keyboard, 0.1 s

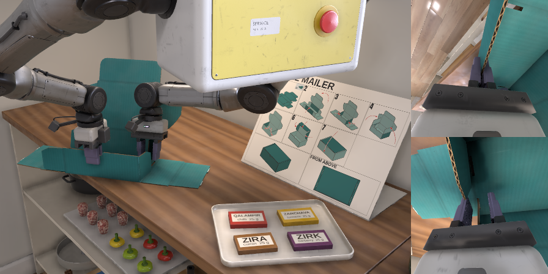R -164 562 1180, -5 97 -22, -98 -1 22, 34. L -307 545 1117, 0 100 -1, 24 1 97, 3. Base. Camera 1402, 0 39 92, 100 0 0

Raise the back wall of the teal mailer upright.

R> a1 f4 s2 i3 L> x3
